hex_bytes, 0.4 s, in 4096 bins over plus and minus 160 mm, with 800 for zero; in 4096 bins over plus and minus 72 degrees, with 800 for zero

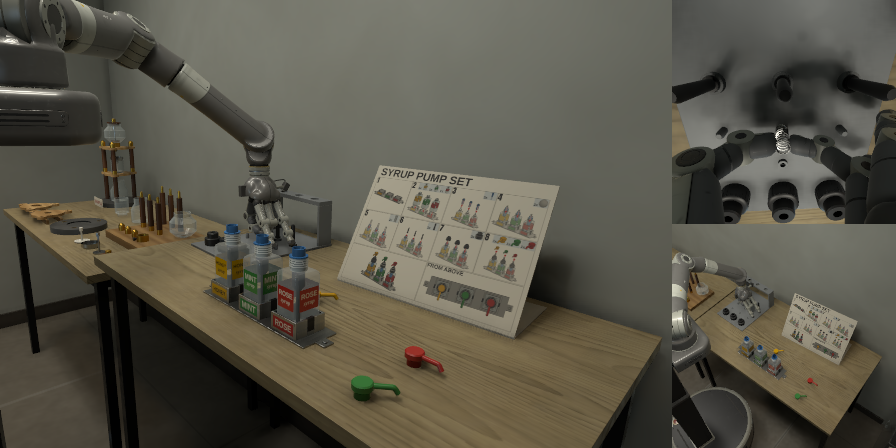R -208 348 1279, 3 100 -3, 64 -4 -77, 10, tips 0 -19 157, 30 110 169, 0 14 159, -30 108 170. Base. Camera 381, 1 23 97, 100 -3 0

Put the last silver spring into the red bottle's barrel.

7DA86A6E27F57F7800FFF8008008008007D381D8007F3801800800800800800800
